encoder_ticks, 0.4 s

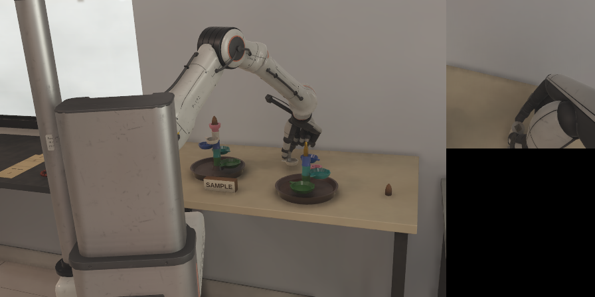R joints 42 43 82 45 34 -55, 697 -397 62, 19 31 -93, 85 -52 0, 9, tips 21 43 176, 22 85 178, 9 62 97, -14 57 86, -30 57 78. Torso joints 488. Camera -998 -198 668, 95 2 -32, 0 -100 -6
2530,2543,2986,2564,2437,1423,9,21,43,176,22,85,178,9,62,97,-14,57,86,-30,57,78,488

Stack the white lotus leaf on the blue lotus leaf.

2508,2427,3115,2481,2278,1732,0,24,70,168,26,59,168,9,63,90,-15,59,80,-30,59,73,488
